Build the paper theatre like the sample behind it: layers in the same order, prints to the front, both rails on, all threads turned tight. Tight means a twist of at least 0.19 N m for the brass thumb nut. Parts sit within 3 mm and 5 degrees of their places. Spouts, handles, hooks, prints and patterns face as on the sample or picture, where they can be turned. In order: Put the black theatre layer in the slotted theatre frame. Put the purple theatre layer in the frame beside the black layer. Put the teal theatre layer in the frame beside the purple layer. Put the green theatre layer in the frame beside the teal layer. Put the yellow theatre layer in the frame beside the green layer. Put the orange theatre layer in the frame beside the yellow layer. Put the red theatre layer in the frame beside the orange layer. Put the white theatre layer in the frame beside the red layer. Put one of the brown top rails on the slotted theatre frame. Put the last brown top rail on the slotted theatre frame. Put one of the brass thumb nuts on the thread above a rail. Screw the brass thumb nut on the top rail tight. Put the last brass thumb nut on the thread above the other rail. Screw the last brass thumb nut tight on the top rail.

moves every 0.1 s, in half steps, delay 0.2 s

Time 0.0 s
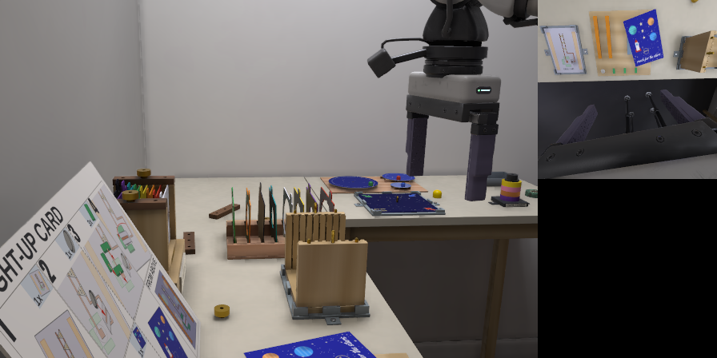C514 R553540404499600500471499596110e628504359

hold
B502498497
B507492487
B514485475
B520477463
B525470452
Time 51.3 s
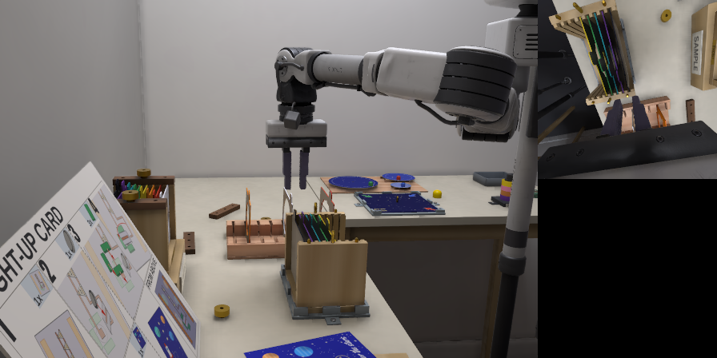C514 R511567507500600500400500491018e562511436

R440508590
R443512588
R450522579
R456532566
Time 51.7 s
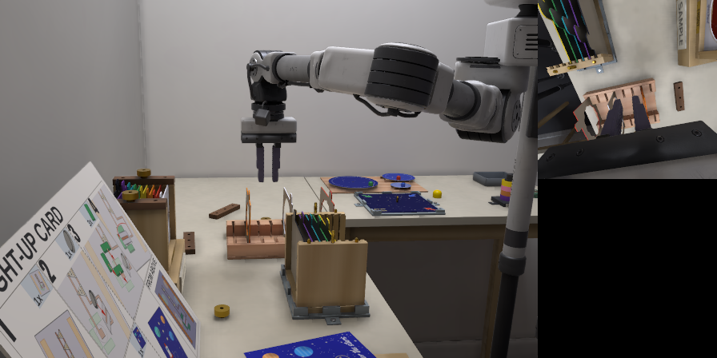C514 R498569528500600500400500491018e543511452

R471538541
R487536517
R498524504501500502500
hold
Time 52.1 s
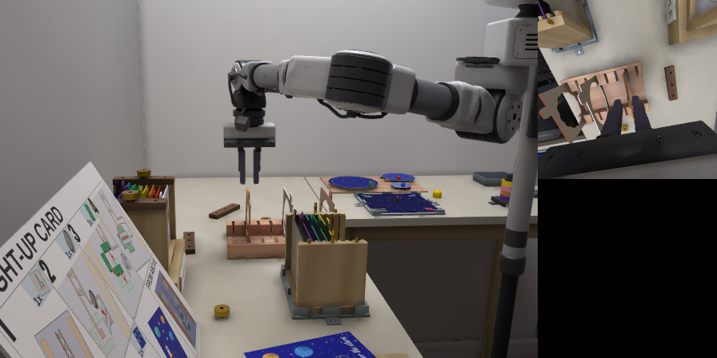C514 R490577540500600500400500491018e535515461

R500502500
hold
hold
hold
hold
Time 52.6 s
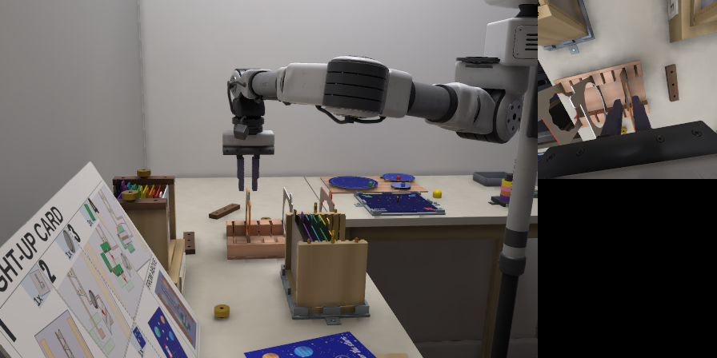C514 R490578540499600500400499491018e535515461

R500510500
R500520500
R500524500
R500520500
R500512500
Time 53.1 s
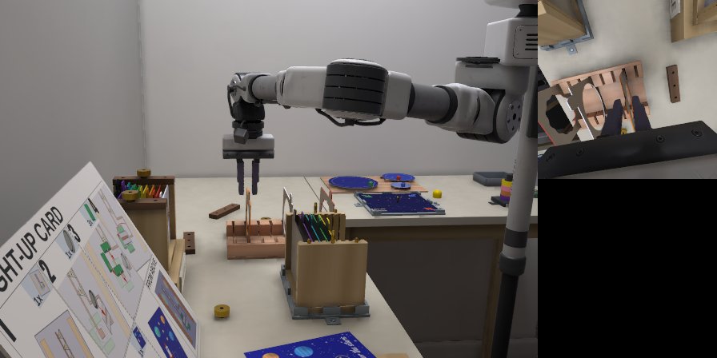C514 R490581540499600500400499491018e535517461

hold
hold
R500500500
R500500500500500500482
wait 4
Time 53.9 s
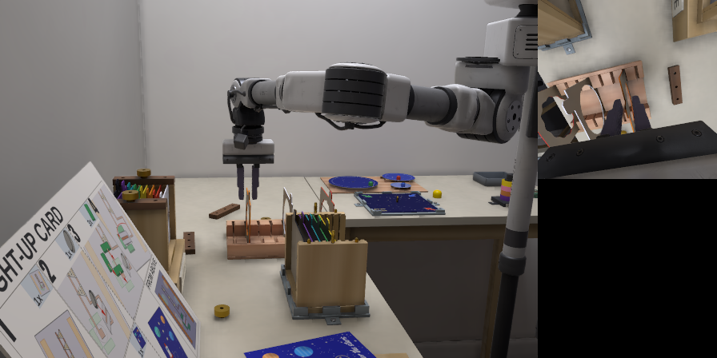C514 R490583540499600500400499491017e534518461

hold
R500498500
R500484500
R500466500
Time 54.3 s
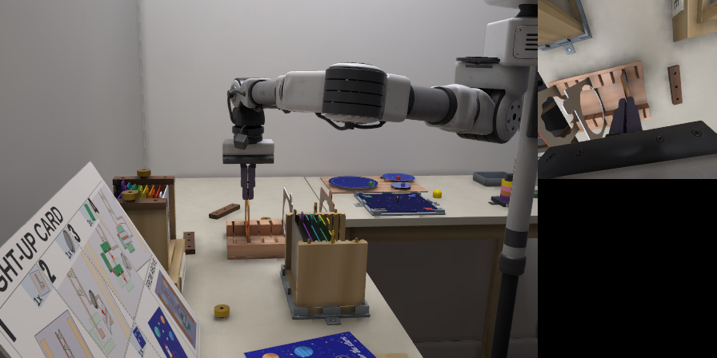C514 R490583540499600500400499491002e534518461

R500440500
R500418500
R500402500
R500394500
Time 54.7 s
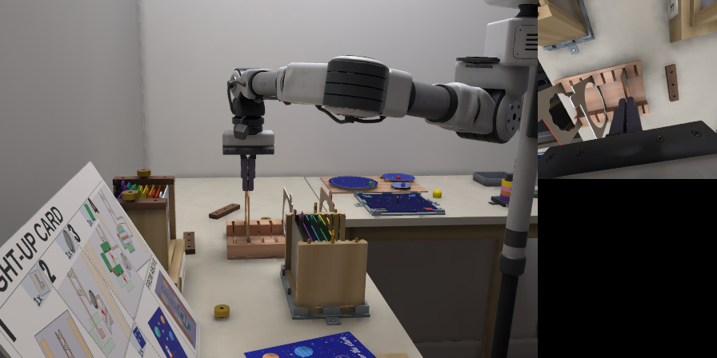C514 R490573540499600500400499491002e536512461

R502390496
R508394490
R525414464
R542438435
